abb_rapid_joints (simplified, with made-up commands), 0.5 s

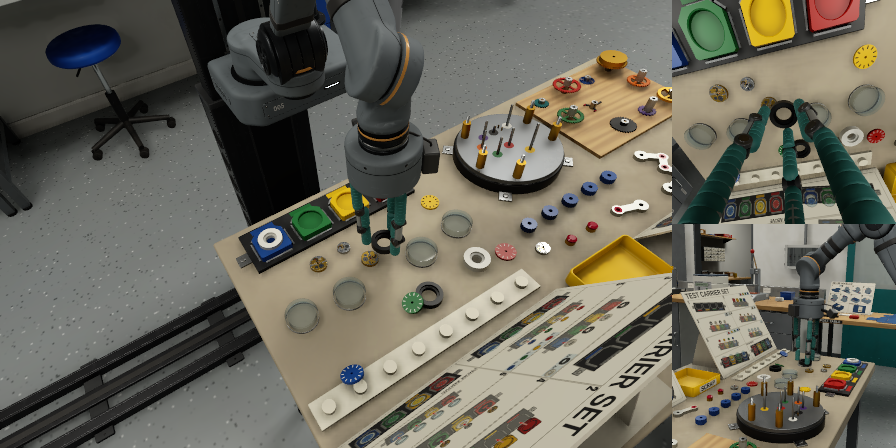R joints -1 7 20 110 -15 57 -52, 552 -29 57, 1 0 -100, -50 86 0, 42. Torso joints 703. Base. Camera 906 -279 616, -58 27 -77, 51 86 -8
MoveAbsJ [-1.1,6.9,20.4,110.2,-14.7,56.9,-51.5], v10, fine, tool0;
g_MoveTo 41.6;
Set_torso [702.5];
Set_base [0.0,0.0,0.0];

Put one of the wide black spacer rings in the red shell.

MoveAbsJ [-11.6,10.9,4.8,133.3,-12.2,48.8,-42.9], v300, fine, tool0;
g_MoveTo 38.0;
Set_base [0.0,0.2,0.0];
